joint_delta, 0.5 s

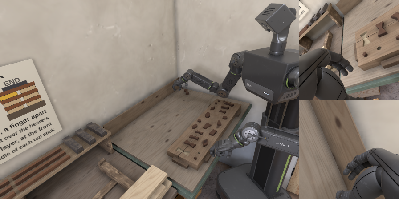R joints -4 23 51 102 12 -71 -15, 330 -645 125, -10 -29 -95, 82 -57 9, 28, tips 13 19 105, 20 60 105, 5 59 106, -9 34 55, -18 33 50. L joints 35 60 -53 123 49 -55 23, 458 174 155, 4 -3 -100, -82 57 -5, 50, tips 13 -8 104, 20 -70 105, 6 -71 106, -8 -34 55, -18 -33 50. Torso joints 800. Base. Camera 884 708 837, -18 -86 -47, -96 27 -11

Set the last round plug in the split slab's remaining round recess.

R444501633504460492451499t500500500i500500500m500500500r500500500l501500499 L501499500498500499499501t499499500i500500500m500501500r500500500l500500500 B500500500
